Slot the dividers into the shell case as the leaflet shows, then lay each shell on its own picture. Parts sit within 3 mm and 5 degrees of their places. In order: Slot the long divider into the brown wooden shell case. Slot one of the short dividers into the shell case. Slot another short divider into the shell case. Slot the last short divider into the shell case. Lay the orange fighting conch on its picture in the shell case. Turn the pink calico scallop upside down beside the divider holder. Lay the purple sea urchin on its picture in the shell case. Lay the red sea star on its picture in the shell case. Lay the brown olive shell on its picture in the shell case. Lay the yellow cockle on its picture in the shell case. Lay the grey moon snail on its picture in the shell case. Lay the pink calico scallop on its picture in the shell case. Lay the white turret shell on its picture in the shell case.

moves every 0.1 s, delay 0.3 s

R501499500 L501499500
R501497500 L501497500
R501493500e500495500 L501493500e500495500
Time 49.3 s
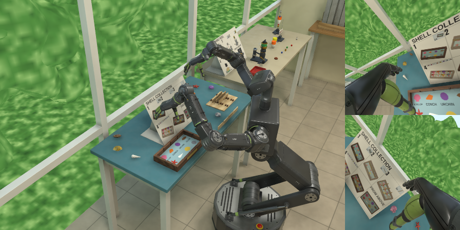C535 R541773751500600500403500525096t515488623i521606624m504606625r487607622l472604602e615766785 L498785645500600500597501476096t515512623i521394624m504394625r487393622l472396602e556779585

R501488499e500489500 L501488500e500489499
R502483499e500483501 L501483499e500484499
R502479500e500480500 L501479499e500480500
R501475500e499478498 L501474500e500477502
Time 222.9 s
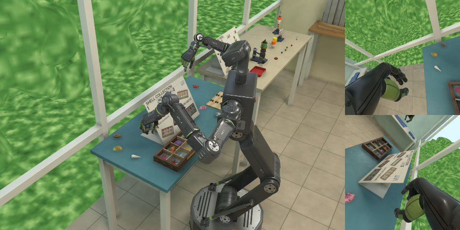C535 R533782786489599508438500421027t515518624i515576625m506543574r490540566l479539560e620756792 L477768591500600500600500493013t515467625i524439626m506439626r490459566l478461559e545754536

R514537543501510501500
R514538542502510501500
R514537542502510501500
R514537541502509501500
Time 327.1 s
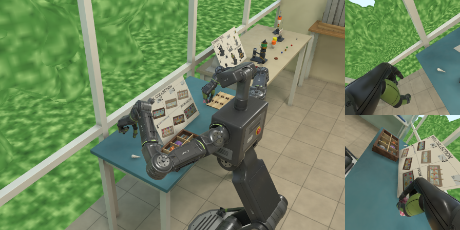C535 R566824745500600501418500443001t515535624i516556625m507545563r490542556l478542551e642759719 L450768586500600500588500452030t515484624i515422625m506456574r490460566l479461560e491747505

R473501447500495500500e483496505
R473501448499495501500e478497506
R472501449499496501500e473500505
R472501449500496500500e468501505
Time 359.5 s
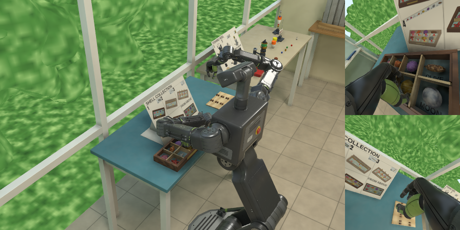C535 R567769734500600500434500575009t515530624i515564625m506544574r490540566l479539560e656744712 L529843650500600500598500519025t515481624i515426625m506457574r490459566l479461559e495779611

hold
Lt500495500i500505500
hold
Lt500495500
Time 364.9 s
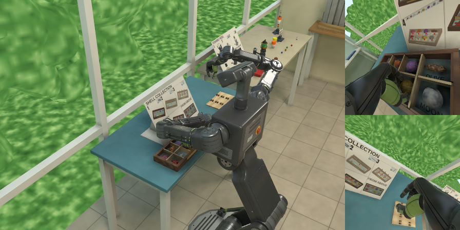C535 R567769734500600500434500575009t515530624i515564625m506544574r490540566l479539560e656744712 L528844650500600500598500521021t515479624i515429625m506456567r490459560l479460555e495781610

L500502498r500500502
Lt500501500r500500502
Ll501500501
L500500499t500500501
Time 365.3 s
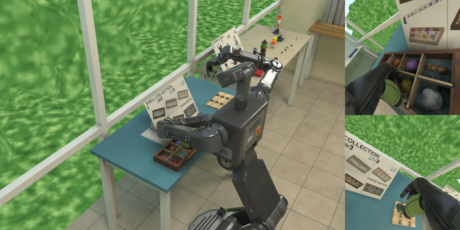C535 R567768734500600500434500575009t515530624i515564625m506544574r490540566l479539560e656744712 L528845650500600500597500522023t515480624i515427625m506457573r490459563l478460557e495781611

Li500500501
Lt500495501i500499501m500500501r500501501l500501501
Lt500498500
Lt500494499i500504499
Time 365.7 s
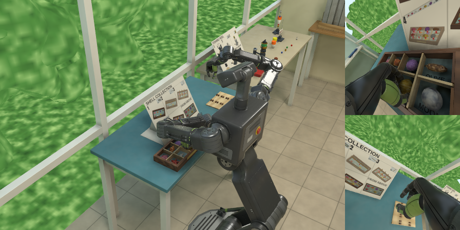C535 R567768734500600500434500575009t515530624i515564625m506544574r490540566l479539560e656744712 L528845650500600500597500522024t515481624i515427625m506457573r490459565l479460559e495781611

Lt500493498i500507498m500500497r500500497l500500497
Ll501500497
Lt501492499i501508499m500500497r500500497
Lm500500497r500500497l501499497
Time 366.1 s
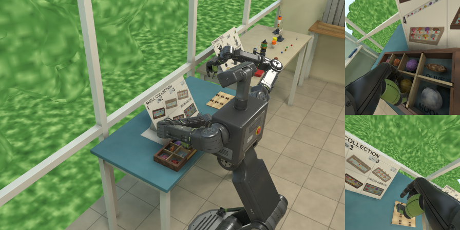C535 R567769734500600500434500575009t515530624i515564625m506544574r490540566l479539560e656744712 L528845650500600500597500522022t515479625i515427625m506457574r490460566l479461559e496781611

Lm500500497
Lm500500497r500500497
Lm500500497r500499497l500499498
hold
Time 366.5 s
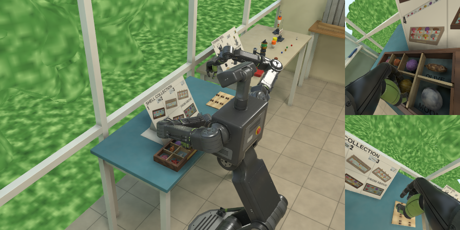C535 R567768734500600500434500575009t515530624i515564625m506544574r490540566l479539560e656744712 L528845650500600500597500522022t515479625i515428625m506457569r490460562l479461555e495781611

hold
L500499499t500492498m500499498r499499499l500499499
L500498499
L500497499501502500500
L500497499501505500500e500503498
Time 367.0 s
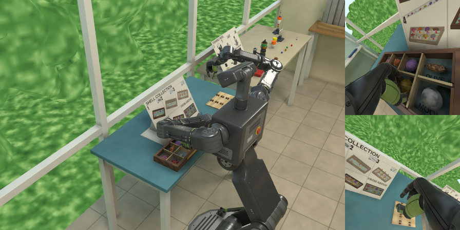C535 R567768734500600500434500575009t515530624i515564625m506544574r490540566l479539560e656744712 L528845650500600500597500522022t515479625i515428625m506457566r491459558l479460553e495781611

L500499499500506500500
L501500499500505500500e500504498
L501500500500504500500e501504499
L500501500e501502500
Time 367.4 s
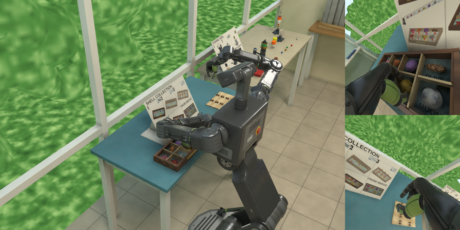C535 R567768734500600500434500575009t515530624i515564625m506544574r490540566l479539560e656744712 L528844650500600501598500519022t515478624i515428625m506456564r490459558l479459552e495781610

hold
hold
Lt500494499i501505499
Lt500498500i500502500
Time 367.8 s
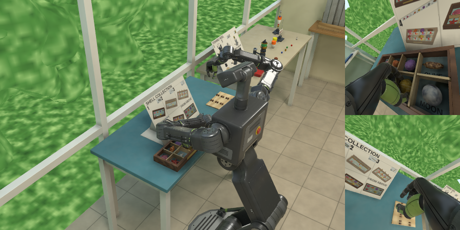C535 R567768734500600500434500575009t515530624i515564625m506544574r490540566l479539560e656744712 L528845650500600500599500514022t515478624i515428625m506456564r490459558l479459552e495783609

Lt500501500i500499500
L500501499t500502500i500498500
hold
hold
hold
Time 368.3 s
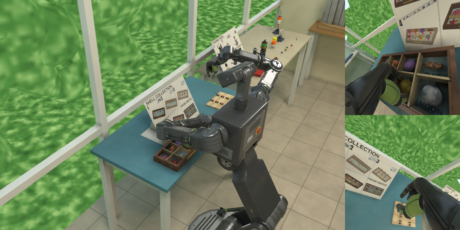C535 R567769734500600500434500575009t515530624i515564625m506544574r490540566l479539560e656744712 L528845650499600501599500514023t515480624i514428625m506456564r490459558l479459552e495783609

Li501498500
hold
Li501497500
hold
Lt498501499i501496500
hold
Lt498503499i501495500
Lt497504500
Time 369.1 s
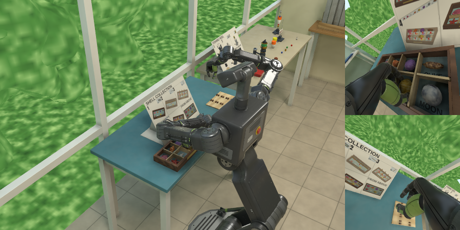C535 R567768734500600500434500575009t515530624i515564625m506544574r490540566l479539560e656744712 L529845650499600501599501514023t516480624i515428625m506456564r490459558l479459552e495783609

L499500499
L499499499i501494500
L499498499t497505500
L499497499i501493501
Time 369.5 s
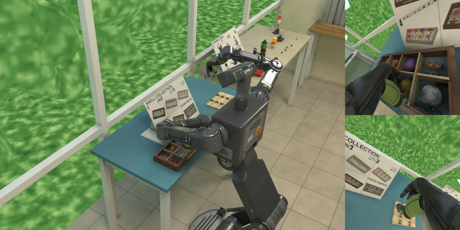C535 R567768734500600500434500575009t515530624i515564625m506544574r490540566l479539560e656744712 L529845650499600501599501514022t516479624i515428625m506456564r490459558l479459552e495783610

L499495499t496505500
L499488499e498489503
L499481501t495505500i501494500e498481506
L497472509t499501500e499473509
L498468518500500500500t502498501i500501500m500500501r500500501l500500501e503471513
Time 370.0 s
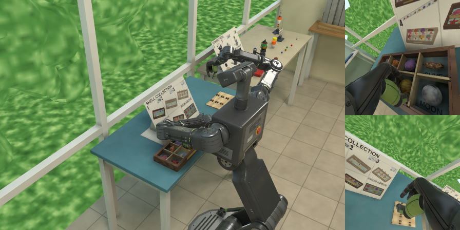C535 R567769734500600500434500575009t515530624i515564625m506544574r490540566l479539560e656744712 L529844650500600500599500514024t516480624i515426625m506456564r490459558l479459552e495783609

L508478529500498500500i500504500m500501504r500500502l500501502e516482521
L520493536500497500500t502498500i499504500m500500506r500502503l500502503e529496527
L526504526500497500500m500500506r500502504l500501502
L525510510m500500505l500500502
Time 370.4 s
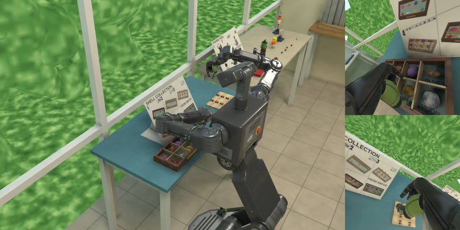C535 R567769734500600500434500575009t515530624i515564625m506544574r490540566l479539560e656744712 L528833654500600501599500514030t513483624i516421625m506456564r490459558l479459552e494772613

L515511500501499500500m500501504l500500502
L505508498r500500502
Lr500500502l501500502
hold
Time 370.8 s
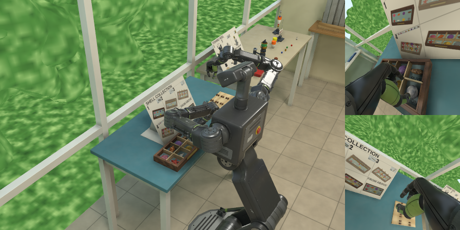C535 R567769735500600500434500575009t515530624i515564625m506544574r490540566l479539560e656744712 L538834666500600500598500518026t515481624i515425625m506456571r490461562l478460555e506773622

Lr500500502l501500502
Lr500499501
L500500499r500499501
L500501498l500501501
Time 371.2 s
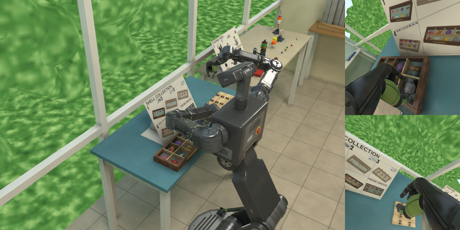C535 R567768734500600500433500575009t515530624i515564625m506544574r490540566l479539560e656743712 L539837665500600500598500518025t515481624i515425625m506457574r490461564l478460558e507775623

L500503498
L500503498
L501503499e502507499
L501503499
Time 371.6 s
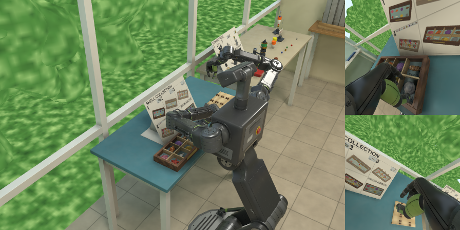C535 R567769734500600500434500575009t515530624i515564625m506544574r490540566l479539560e656744712 L539837665500600501598500518025t515481624i515425625m506457574r490460566l479460559e507775623

L501503498
L500504499
L500505499e502507499
L500504498e503509499
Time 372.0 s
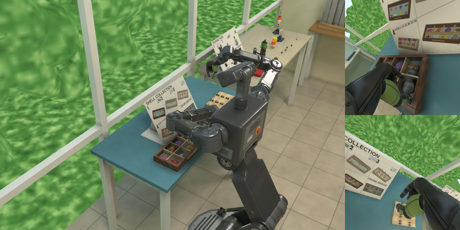C535 R567768734500600500434500575009t515530624i515564625m506544574r490540566l479539560e656743712 L539839665500600500598500518025t515481624i515425625m506457574r490460566l478461560e508777622

L500504498e502507499
L500505499e503506500
L500505499e502506499
L501504499e503506499
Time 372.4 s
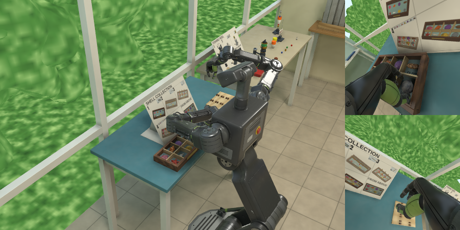C535 R567769734500600500434500575009t515530624i515564625m506544574r490540566l479539560e656744712 L539841665500600500598500518025t515481624i515425625m506457574r490460566l478461560e508780622

L500504499
hold
hold
Lt501501501i501500500
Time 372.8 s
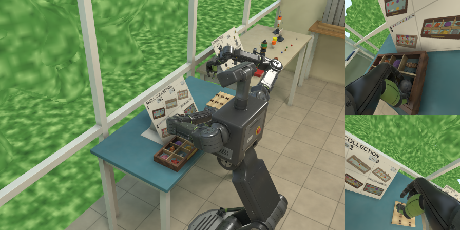C535 R567768734500600500434500575009t515530624i515564625m506544574r490540566l479539560e656743712 L539843665500600500598500518025t515481624i515425625m506457574r490460566l478461560e509783621

hold
Lt501496501i500505500
Lt501494500i500505500
L501500499t501494500i500505500
Lt501496499i501503499
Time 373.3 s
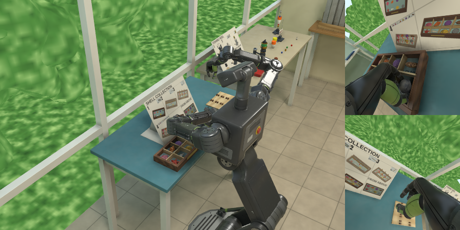C535 R567768734500600500434500575009t515530624i515564625m506544574r490540566l479539560e656743712 L539844665500600501598500518024t514481625i515426625m506457574r490460566l478461560e509783621

Lt501493498i501508498m500499498r500500498l501499498
Lt500493498m500500497r500500497
Lm500500497l501500497
Lm500500497r500500497l500500498
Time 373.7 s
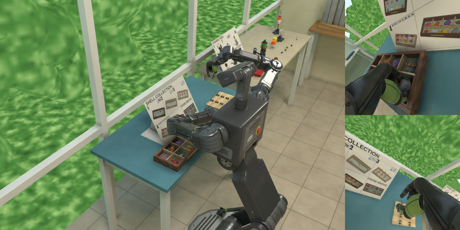C535 R567769734500600500434500575009t515530624i515564625m506544574r490540566l479539560e656743712 L539844665500600501598500518021t515478625i515428625m506457574r490460566l478461560e509783621

Lm500500497r500500497l500500498
Lt501492499m500500497l500500498
Lm500500497r500500497l500499498
hold
Lm500499497r500499498l500499498
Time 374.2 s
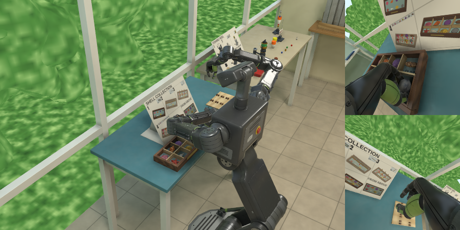C535 R567769734500600500434500575009t515530624i515564625m506544574r490540566l479539560e656743712 L539844665500600500598500518020t515478624i515429625m506456569r490460562l479460556e509783621

hold
hold
L500498499t500493499r500499499l500499499
L500497498
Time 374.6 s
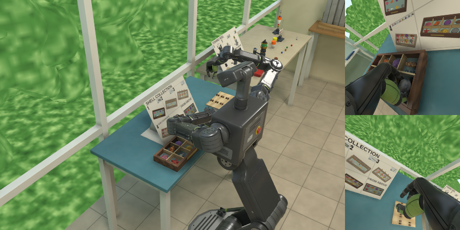C535 R567768734500600500434500575009t515530624i515564625m506544574r490540566l479539560e656743712 L539844665500600500598500518020t515478624i515429625m506456566r490460559l478459554e509783621

L500498497
L499500497
L500501498
hold
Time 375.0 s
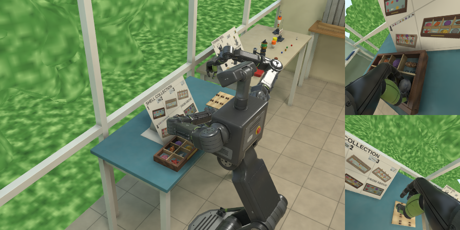C535 R567769734500600500434500575009t515530624i515564625m506544574r490540566l479539560e656743712 L539844665500600501598500518021t515478624i515429625m506456565r490459558l478458552e509783621

hold
L500500498
L500501498
hold
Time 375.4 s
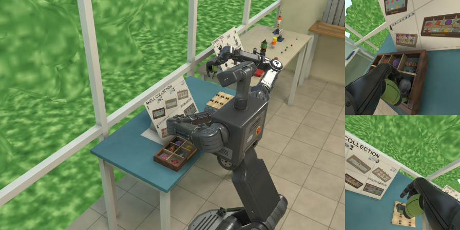C535 R567768734500600500434500575009t515530624i515564625m506544574r490540566l479539560e656743712 L539844665500600501598500518021t515478624i515429625m506456565r490458558l478458552e509783620

hold
Lt500494499i501506499r500499500
L501499499t500498500i500502500
Lt500501500i500499500r500501500
L500498498t500503500i500497500r500501500
L500497498t500503500
L500495499
L500489499e499487505
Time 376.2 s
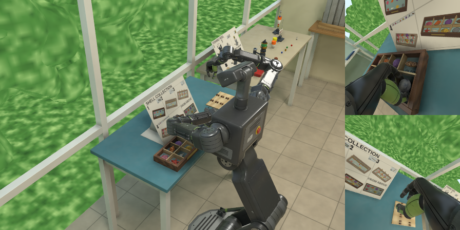C535 R567769734500600500434500575009t515530624i515564625m506544574r490540566l479539560e656743712 L539845665500600501598500518022t515478625i515428625m506456565r490458558l478458552e509783620

L500481497t500502500m500500502r500500501l500501501e497479506
L499469493t500501500m500501505r500502503l501502503e493469505
L497462489m500500506r500501506l500501502e491462504
L497474491m500500506l501502503e494474502
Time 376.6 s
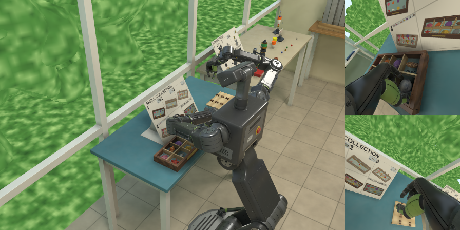C535 R567769734500600500434500575009t515530624i515564625m506544574r490540566l479539560e656744712 L539842665500600501598500518025t515481625i515425625m506456565r490459558l478458552e508781621

L499491496m500500505l501502503e499491501
Lr500500502
Li500499500r500500502l500500502
L499496496t500506500i500494500
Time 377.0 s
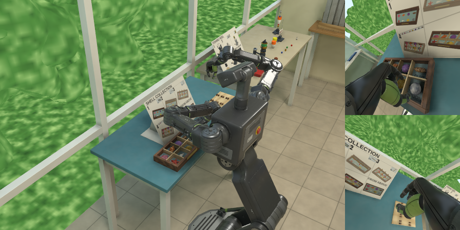C535 R567769734500600500434500575009t515530624i515564625m506544574r490540566l479539560e656744712 L538830662500600501598500518026t515482625i515425625m506456571r490460563l478460555e504768622

L495481480t500509500i500491500l500500501e490481495
L491466463499500500500l500500501e481462489
Re500501500 L489459455e478456483
L489460454l500499501e480459480
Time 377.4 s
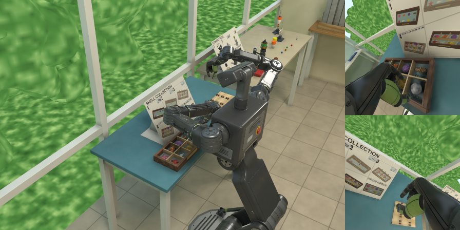C535 R567769735500600500434500575009t515530624i515564625m506544574r490540566l479539560e656744712 L538829661500600501598500518028t515483625i515424625m506456574r490460565l479461558e504768622

L491468461e485469482
L494476472e491471486
L496484483e497475491
L498491490e500483495
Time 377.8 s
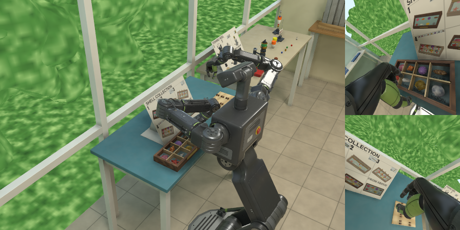C535 R567769734500600500434500575009t515530624i515564625m506544574r490540566l479539560e656744712 L534813644500600501598500518039t515491625i515416625m506456574r490460566l479461559e495751615

L499496494e501492498
hold
hold
hold
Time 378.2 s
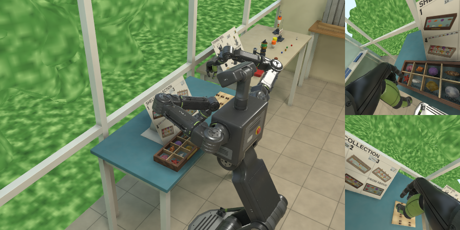C535 R567769734500600500434500575009t515530624i515564625m506544574r490540566l479539560e656744712 L532806636500600500598500518040t515491625i515416625m506456574r490460566l479461559e492740610

hold
hold
hold
hold
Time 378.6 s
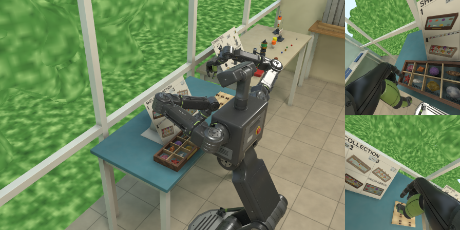C535 R567769734500600500434500575009t515530624i515564625m506544574r490540566l479539560e656744712 L532806636500600500598500518040t515491625i515416625m506456574r490460566l479461559e492740610

hold
hold
hold
hold
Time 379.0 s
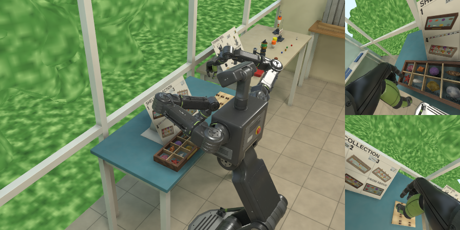C535 R567769734500600500434500575009t515530624i515564625m506544574r490540566l479539560e656744712 L532806636500600500598500518040t515491625i515416625m506456574r490460566l479461559e492740610

done
